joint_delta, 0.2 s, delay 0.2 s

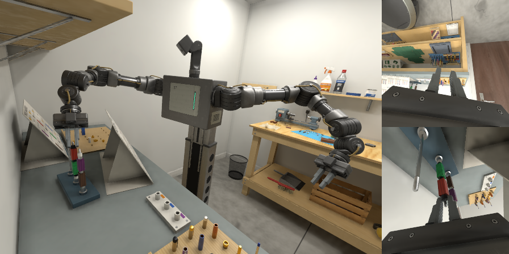R joints 98 26 -101 78 -46 17 82, 677 -88 1056, 23 57 -79, -93 37 0, 13. L joints 72 131 -110 88 -35 51 27, 94 702 974, 59 -32 -74, 54 84 7, 22. Torso joints 771. Base. Camera 917 616 1341, -79 -55 -28, -59 80 9

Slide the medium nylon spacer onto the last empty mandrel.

R502500500500498502500510
